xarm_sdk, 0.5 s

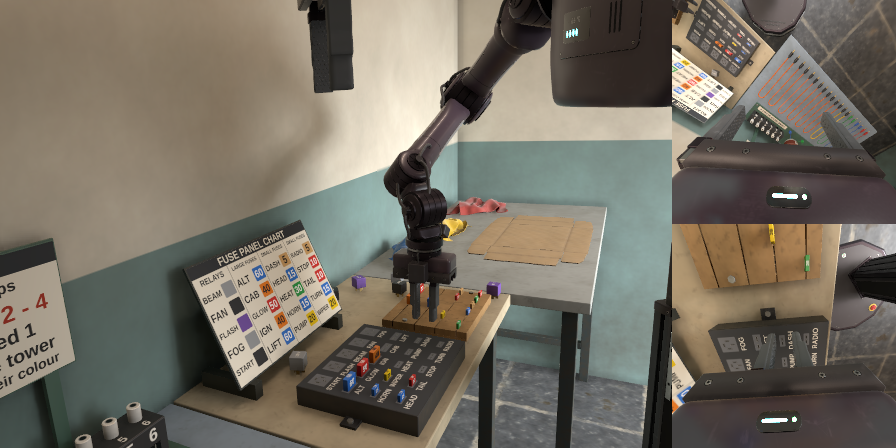R 284 -259 84, 1 0 -100, -79 61 -1, 23. L 498 115 516, 0 0 -100, 0 100 0, 110. Base. Camera 578 645 498, -14 -96 -24, -99 16 -5
right.set_servo_cartesian([284.3, -259.3, 83.9, -179.5, 0.1, -127.3])
right.set_gripper_position(175)
left.set_servo_cartesian([498.0, 114.9, 516.0, 179.9, -0.1, 180.0])
left.set_gripper_position(850)
base.move(0.0, 0.0, 0.0)

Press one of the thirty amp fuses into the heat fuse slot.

right.set_servo_cartesian([202.4, -306.0, 58.5, -179.6, 0.1, -127.3])
left.set_servo_cartesian([498.7, 115.0, 515.5, 179.9, -0.2, 180.0])
base.move(0.1, 0.1, 0.0)
